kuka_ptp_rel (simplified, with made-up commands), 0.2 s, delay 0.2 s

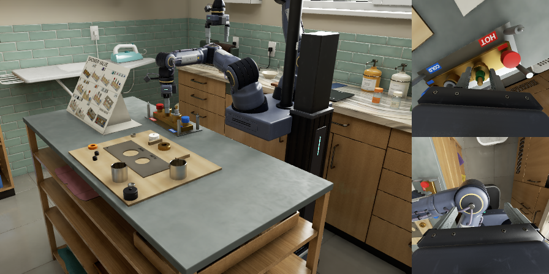R joints -50 31 0 74 -13 90 51, 371 70 346, 0 0 -100, 0 -100 0, 110. L joints -19 92 -113 116 84 91 -44, 340 403 63, 0 0 -100, 81 -59 0, 41. Torso joints 561. Base. Camera -947 1272 563, 70 -60 -38, -65 -76 1

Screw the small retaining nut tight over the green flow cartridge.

R: PTP_REL {A1 0.02, A2 0.00, A3 -0.01, A4 0.17, A5 0.00, A6 -0.17, A7 0.01}
L: PTP_REL {A1 0.36, A2 0.77, A3 -0.41, A4 0.02, A5 0.61, A6 0.78, A7 -22.58}
L: GRIP(30.5)
SET_torso({t1 1.0})
